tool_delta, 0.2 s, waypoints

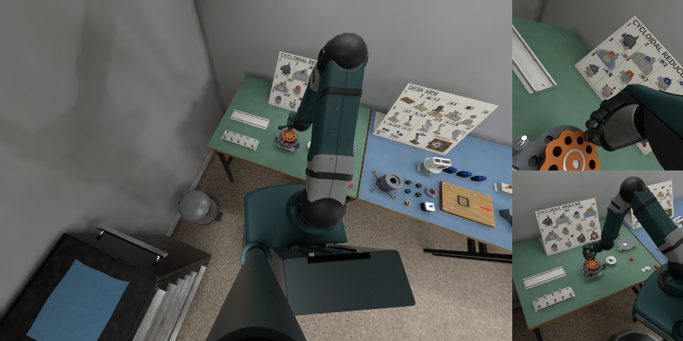R 192 812 580, 0 100 4, 9 -4 100, 0, tips 16 40 124, 24 56 125, 7 56 125. Base. Camera 926, 0 93 36, 100 0 0

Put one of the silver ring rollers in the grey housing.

R500500501500500500500t501508497i499495498m500495498 B500500500
